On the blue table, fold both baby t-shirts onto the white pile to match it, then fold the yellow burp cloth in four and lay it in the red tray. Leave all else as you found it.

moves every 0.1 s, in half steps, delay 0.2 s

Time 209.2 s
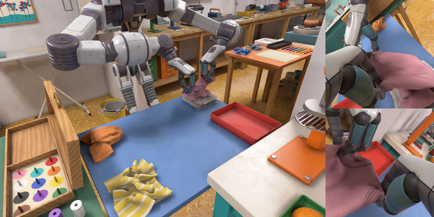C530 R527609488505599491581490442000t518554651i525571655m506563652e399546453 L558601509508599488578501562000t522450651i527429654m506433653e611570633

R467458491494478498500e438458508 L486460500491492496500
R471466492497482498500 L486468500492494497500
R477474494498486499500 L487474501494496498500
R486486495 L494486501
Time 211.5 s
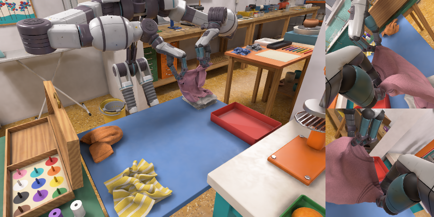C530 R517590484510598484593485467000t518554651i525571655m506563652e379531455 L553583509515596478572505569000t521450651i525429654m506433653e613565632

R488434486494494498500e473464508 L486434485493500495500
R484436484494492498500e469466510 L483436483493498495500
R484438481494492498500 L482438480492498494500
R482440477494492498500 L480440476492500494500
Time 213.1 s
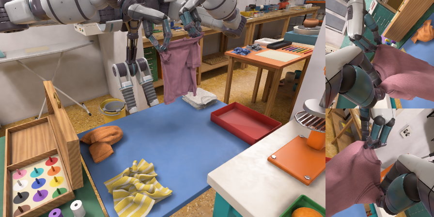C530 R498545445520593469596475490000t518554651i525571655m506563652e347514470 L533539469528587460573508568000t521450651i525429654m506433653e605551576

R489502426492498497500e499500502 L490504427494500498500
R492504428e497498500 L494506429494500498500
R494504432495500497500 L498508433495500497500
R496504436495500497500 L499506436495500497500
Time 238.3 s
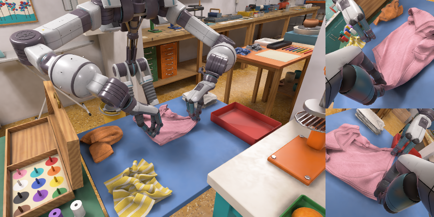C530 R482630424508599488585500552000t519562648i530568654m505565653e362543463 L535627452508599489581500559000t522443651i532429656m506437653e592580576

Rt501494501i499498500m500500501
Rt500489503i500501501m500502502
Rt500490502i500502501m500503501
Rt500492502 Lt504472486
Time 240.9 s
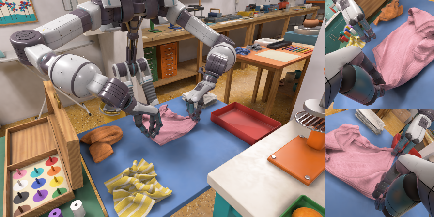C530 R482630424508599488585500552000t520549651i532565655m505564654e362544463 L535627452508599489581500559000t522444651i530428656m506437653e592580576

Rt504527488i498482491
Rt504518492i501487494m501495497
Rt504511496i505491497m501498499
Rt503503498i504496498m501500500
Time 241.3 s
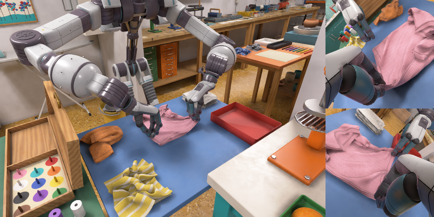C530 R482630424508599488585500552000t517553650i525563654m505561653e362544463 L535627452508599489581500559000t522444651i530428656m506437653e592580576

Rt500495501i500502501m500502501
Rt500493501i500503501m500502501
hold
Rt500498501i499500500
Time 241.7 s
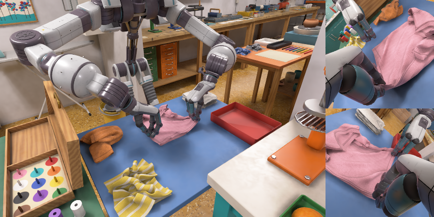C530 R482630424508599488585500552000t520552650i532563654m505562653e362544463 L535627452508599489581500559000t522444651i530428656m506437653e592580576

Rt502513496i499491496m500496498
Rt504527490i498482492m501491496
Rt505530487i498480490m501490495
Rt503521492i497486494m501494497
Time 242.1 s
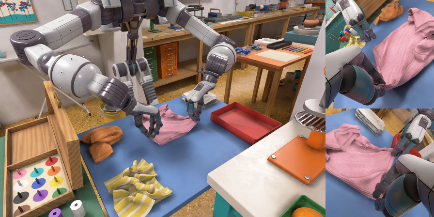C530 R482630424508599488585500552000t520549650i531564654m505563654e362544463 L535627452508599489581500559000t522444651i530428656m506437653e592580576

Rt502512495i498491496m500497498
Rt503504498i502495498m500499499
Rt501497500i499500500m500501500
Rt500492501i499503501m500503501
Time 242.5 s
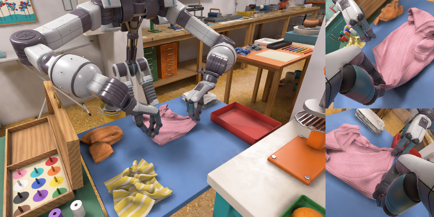C530 R482630424508599488585500552000t519555649i532563654m505562653e362544463 L535627452508599489581500559000t522444651i530428656m506437653e592580576

Ri500503501
hold
Rt501505499i500496499m500498500
Rt503520493i498486494m501493497
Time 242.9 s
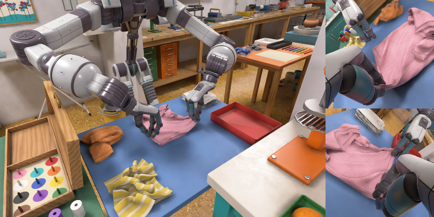C530 R482630424508599488585500552000t519549650i531565655m505564654e362544463 L535627452508599489581500559000t522444651i530428656m506437653e592580576

Rt505531487i498479490m501489495
Rt504524490i498483492m501492496
Rt504515493i501488494m501495497
Rt504508497i503492497m501497499
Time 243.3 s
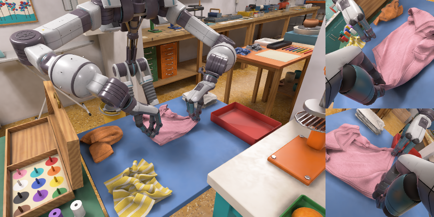C530 R482630424508599488585500552000t518554649i529563654m505562653e362544463 L535627452508599489581500559000t522444651i530428656m506437653e592580576

Rt501497501i496503502m501500500
Rt500490503i499506503m500502501
Rt500489503i500505502
Ri501505502
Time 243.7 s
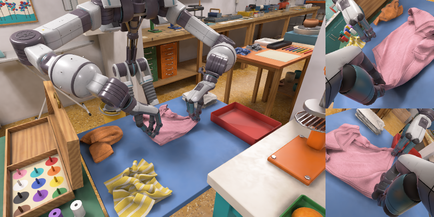C530 R482630424508599488585500552000t519557648i532561653m505563654e362544463 L535627452508599489581500559000t522444651i530428656m506437653e592580576

hold
Rt501505499i499496498m500498499
Rt503520493i498485493m501493496
Rt505532486i497478489m501489494
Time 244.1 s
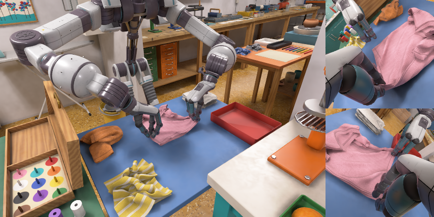C530 R482630424508599488585500552000t519547651i533567656m505564655e362544463 L535627452508599489581500559000t522444651i530428656m506437653e592580576

Rt504525489i498484492m501492496
Rt504515493i499490495m501495497
Rt503507497i500494498m501497499
Rt500495502i497506503m501499500
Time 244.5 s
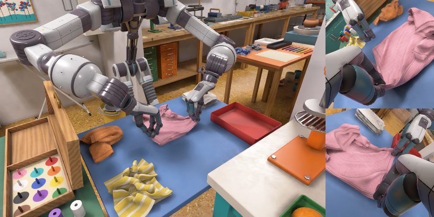C530 R482630424508599488585500552000t518555649i531561653m504562653e362544463 L535627452508599489581500559000t522444651i530428656m506437653e592580576

Rt500488504i499508504m500501501
Rt500488504i500507503m500502501
Rt500488503i501506502
Ri502506502
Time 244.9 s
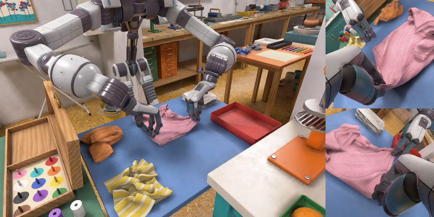C530 R482630424508599488585500552000t518558647i532560654m505563654e362544463 L535627452508599489581500559000t522444651i530428656m506437653e592580576

Rt500495501i500501500
Rt502513496i499491496m501495498
Rt504527490i497482491m501491495
Rt505531487i497480490m502489494
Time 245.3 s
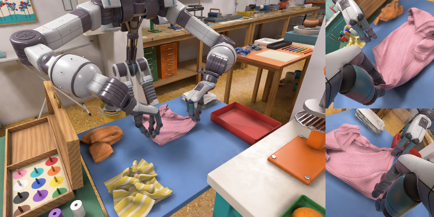C530 R482630424508599488585500552000t518547650i533566656m504565655e362544463 L535627452508599489581500559000t522444651i530428656m506437653e592580576

Rt504520492i497488494m501493496
Rt503509496i498494498m501495498
Rt504502499i502497499m501497499
Rt501494501i498504502m501499500
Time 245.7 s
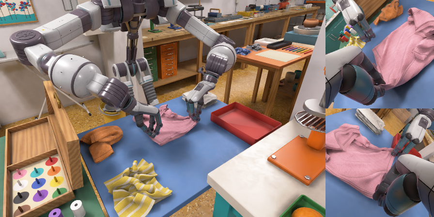C530 R482630424508599488585500552000t517559648i530559653m504564654e362544463 L535627452508599489581500559000t522444651i530428656m506437653e592580576

Rt500489503i499507503m500501501
Ri500506503
Ri501505502
Rt501502500i500497499m500499499
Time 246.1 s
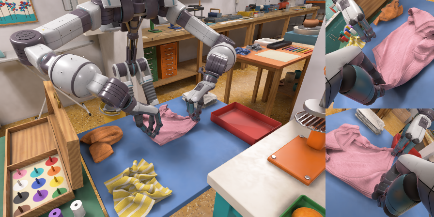C530 R482630424508599488585500552000t518556648i532560654m505564655e362544463 L535627452508599489581500559000t522444651i530428656m506437653e592580576

Rt503518494i498487494m501494497
Rt505530487i497481490m501490494
Rt504526488i497485491m501491495
Rt504517492i501490494m501495497
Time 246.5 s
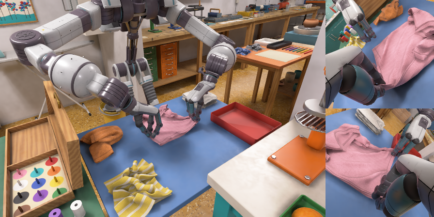C530 R482630424508599488585500552000t519551650i532560654m505563654e362544463 L535627452508599489581500559000t522444651i530428656m506437653e592580576

Rt506509496i506493497m502497498
Rt504501500i506498500m501499500
Rt501493502i500505502m500501501
Rt500491502i499506502m500502501
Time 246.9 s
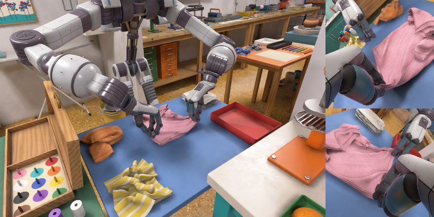C530 R482630424508599488585500552000t518556648i533560653m504563654e362544463 L535627452508599489581500559000t522444651i530428656m506437653e592580576

hold
Rt501502500i499498499m501499499
Rt503518494i498487494m501493496
Rt505530488i498479490m502489494
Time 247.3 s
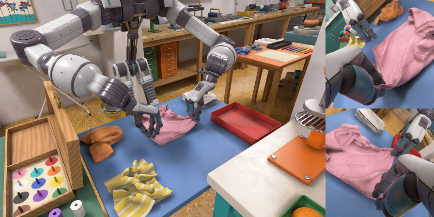C530 R482630424508599488585500552000t518548650i533566655m504565655e362544463 L535627452508599489581500559000t522444651i530428656m506437653e592580576

Rt504525489i497482491
Rt504516493i501488495m501494497
Rt505509496i506492497m500497498
Rt504502499i505497500m500499500
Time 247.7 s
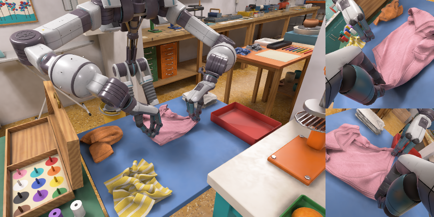C530 R482630424508599488585500552000t516554649i525563653m505563654e362544463 L535627452508599489581500559000t522444651i530428656m506437653e592580576

Rt501494501i501503501m500502501
Rt500492502i500504502
hold
Rt501502500i499498499m500499499
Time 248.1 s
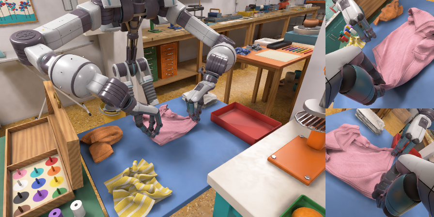C530 R482630424508599488585500552000t519553649i533562654m505564654e362544463 L535627452508599489581500559000t522444651i530428656m506437653e592580576

Rt503518494i498487494m501494497
Rt505530488i497479490m501490495
Rt504525489i497483492
Rt504516493i500488494m501495497
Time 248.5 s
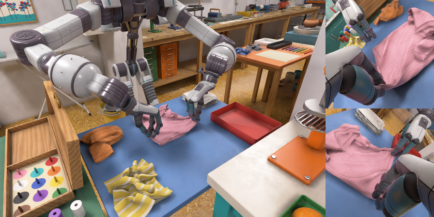C530 R482630424508599488585500552000t519552649i532562654m505563653e362544463 L535627452508599489581500559000t522444651i530428656m506437653e592580576

Rt505509497i506492497m501497499
Rt504501499i505497499m501500500
Rt501494501i500503501m500502501
Rt500492502i500505502m500502501
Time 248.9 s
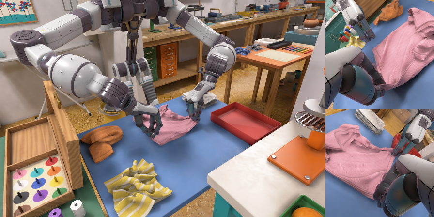C530 R482630424508599488585500552000t518555649i532561653m505563653e362544463 L535627452508599489581500559000t522444651i530428656m506437653e592580576

hold
Rt501502500i500498500m500499500
Rt503518494i498487495m501494497
Rt505530487i497478489m501489494
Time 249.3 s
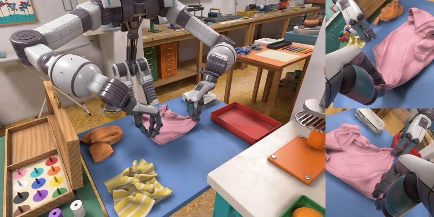C530 R482630424508599488585500552000t519548650i532566655m505565655e362544463 L535627452508599489581500559000t522444651i530428656m506437653e592580576

Rt505527488i498481490
Rt504519492i500486493m501494497
Rt506512495i506489496m502497498
Rt504504498i505494498m502499500
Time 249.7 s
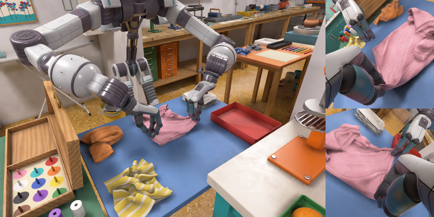C530 R482630424508599488585500552000t516555649i525563654m504562653e362544463 L535627452508599489581500559000t522444651i530428656m506437653e592580577

Rt501496501i499501501m500501501
Rt500491502i499505502m500502501
Rt500492502
hold
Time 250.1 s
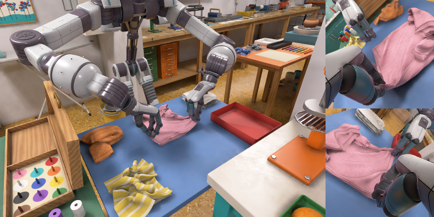C530 R482630424508599488585500552000t519554649i532562654m505563654e362544463 L535627452508599489581500559000t522444651i530428656m506437653e592580577

Rt501505499i499496498m500498499
Rt503520493i498486494m501493496
Rt505531486i498479489m501489494
Rt504524490i498484492m501492496
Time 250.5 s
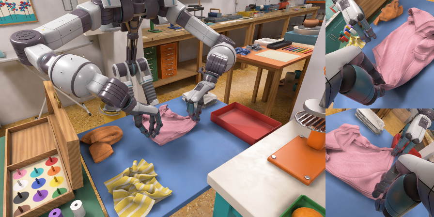C530 R482630424508599488585500552000t519548650i532565655m505565655e362544463 L535627452508599489581500559000t522444651i530428656m506437653e592580576

Rt504515494i501488495m501495498
Rt504507497i504492497m502498499
Rt501496501i497503502m501500500
Rt500489503i498507503m500502501
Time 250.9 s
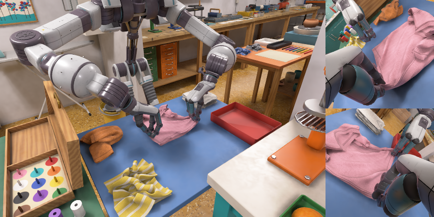C530 R482630424508599488585500552000t519559647i535558652m504562653e362544463 L535627452508599489581500559000t522444651i530428656m506437653e592580576

R503502500502500501500t500489503i499506503 L498500499
R504504501i501505502m499502501 L497502498
R507504500502500501500t500493502i501503501m499502501 L495502497
R509506501503500502500t500496501i500504500m500504500 L496502495
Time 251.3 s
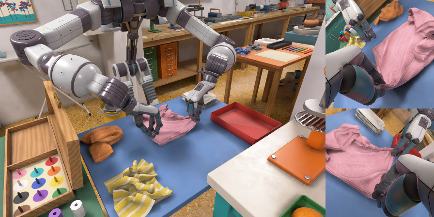C530 R483630424508599489585500552000t519552649i532564655m505564654e363544463 L535627452508599489581500559000t522444651i530428656m506437653e592580576

R512506501503498502500t501493501i500512501m501509500 L495502494
R512508501503498502500t501497502i499506500m501506500 L492502494
R512508501505498503500t501496501i499506499m501506500e521498491 L492502494
R513508502505498503500t501498501i498502499 L492502494
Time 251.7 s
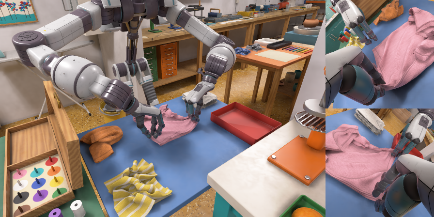C530 R484631424506599491585500553004t519544651i533570656m504569655e365545462 L534628451508599489581500559000t522445651i530428656m506437653e591581575

R516506502505498503500t501495501i498505500m500506500 L492502494
R515510503505500503500t501498501i499502500m500502500 L490502493500502500500
R513510502505500503500t501496501i499504500m500504500 L490502493
R512510501503498502500t501500500i500500499m500501500 L492502494
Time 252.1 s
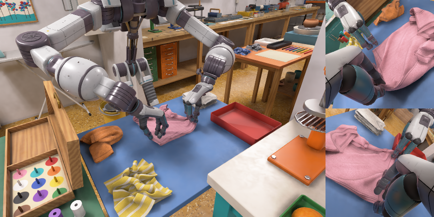C530 R487633425504600494584500554015t520540652i531576655m505575655e370545460 L532628450508599489581500559000t522445651i530428656m506437653e590581574

R513508502503498502500t501497500i499503499m500504500 L493502495
R513506502503498502500t501500500i500500499m501500500 L493502495
R512508501503498502500t500497500i500503500m501503500 L492502494
R510508500503500502500t500499500i500501500m500501500 L492502494
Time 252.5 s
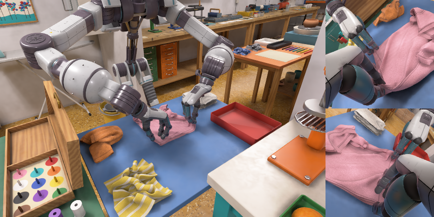C530 R490635425502600497584500555020t521538653i530578655m505578655e374547459 L531629449508599489581500558000t522445651i530429656m506437653e589581572

R509506501503500502500t500495500i500504500m500505500 L493502495
R507504500503500502500t500494500i500506500m500506500 L497500498
L498500499
hold
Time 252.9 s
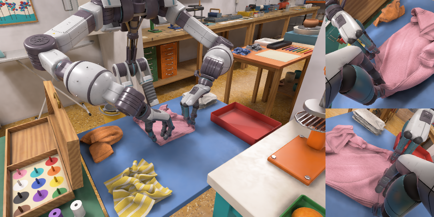C530 R492636426500600500583500555025t521535653i530581654m506581655e378548458 L529629448508599489581500558000t522445651i530429656m506437653e588581571

L500500500
Rt500499500
hold
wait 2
R500504500
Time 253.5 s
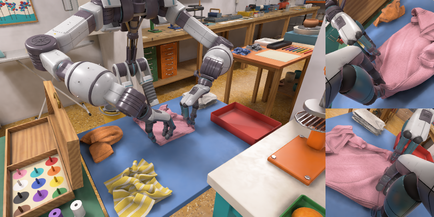C530 R492637426500600501583500555036t521529653i530586654m506586655e379548458 L529629448508599489581500558000t522445651i530429656m506437653e588581571

R500506500
R502506501
R500506500
R500506500
R500506500
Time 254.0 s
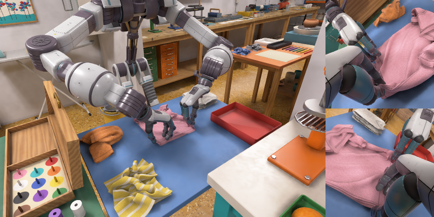C530 R493638426500600501583500555036t521529653i530586654m506586655e379549458 L529629448508599489581500558000t522445651i530429656m506437653e588581571

R500504500
R500506500
R500506500
R500506500
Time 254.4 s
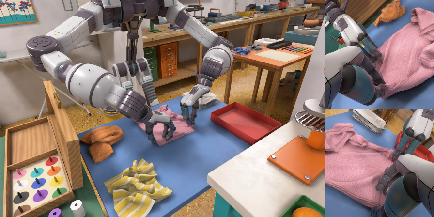C530 R492639426500600501583500555036t521529653i530586654m506586655e379549458 L529629448508599489581500558000t522445651i530429656m506437653e588581571

R498508499m500501500
hold
hold
Ri500501500
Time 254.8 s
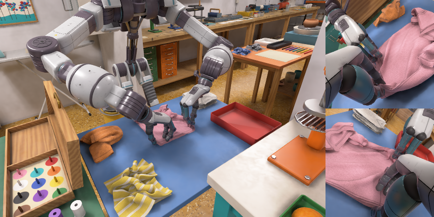C530 R493640426500600501583500555036t521529653i530586654m506586654e379550458 L529629448508599489581500558000t522445652i530429656m506437653e588581571

Rt500501500i499500500m500500501
Rt500504500i500499500
R495506497t501513497i500492498m500497499
R493506495t502525493i500484496m500492497
R493506495t504533488i499478493m500488496
R495504497t503525491
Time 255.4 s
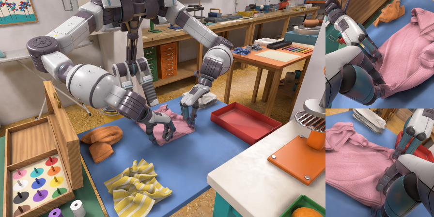C530 R492640426500600501583499555030t521534653i530584654m506586654e379550458 L529629448508599489581500558000t522445652i530429656m506436653e588581571

R495504497i500489497m500493499
R495504497t502515494i500487496m500495499
R495504497t502516494i500486496m500495500
R493506495i500485495m500496500
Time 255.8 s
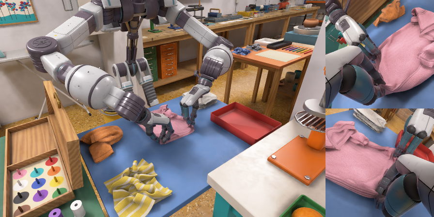C530 R491640425500600501583500555000t523554647i529573651m506574650e379550458 L529629448508599489581500558000t522445652i530429656m506436653e588581571

R492506497t502517494i500484495m500496500
R492508497t502515494m500496500
R494508498t502517493i499483494m500495499
R492508497i499482494
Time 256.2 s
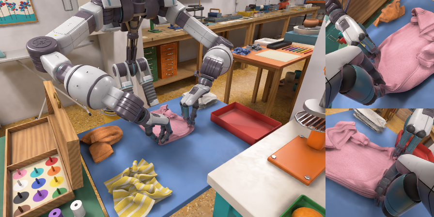C530 R490640424500600501583499555000t523555648i530573652m506570651e378550459 L529629448508599489581500558000t522445652i530429656m506436653e588581571

R493508495t502519491i499481493m500495498
R493508495t502521490i500479492m501495498
R495508497t503523490m501495498
R493508495
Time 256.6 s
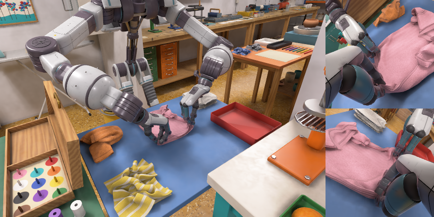C530 R489640424500600501583499555000t523554649i529572653m506568651e378550459 L529629448508599489581500558000t522445652i530429656m506436653e588581571

R492508497i498479492m500495498
Rm500494498
Rt503523489i498478491
R498508499t503524489i499478491m500493498
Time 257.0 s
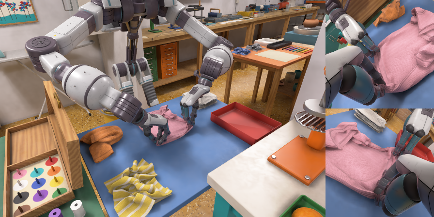C530 R489640423500600501583499555000t523555649i531572654m506568652e377550459 L529629448508599489581500558000t522445652i530429656m506436653e588581571

hold
R498506499t503525488i499478491
Ri499477491m501493497
Rt503526488
hold
